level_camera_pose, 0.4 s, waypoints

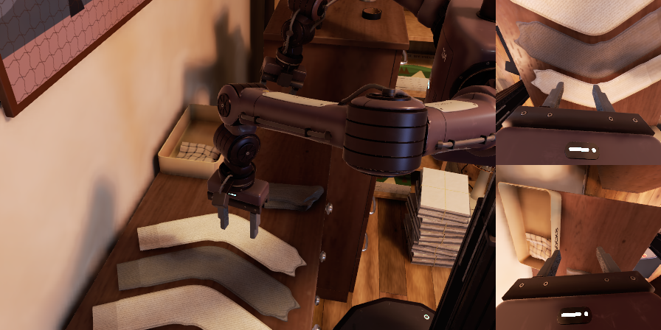R 62 626 1110, -29 96 -4, 96 29 4, 70. L -21 673 689, 1 100 0, -91 0 41, 56. Base. Camera 766, 0 60 80, 100 0 0
R516656527471596496596529504070 L495668422501600500409500541056 B500500500

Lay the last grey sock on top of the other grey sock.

R523656527480598505596521479070 L487669415500600500409500541056
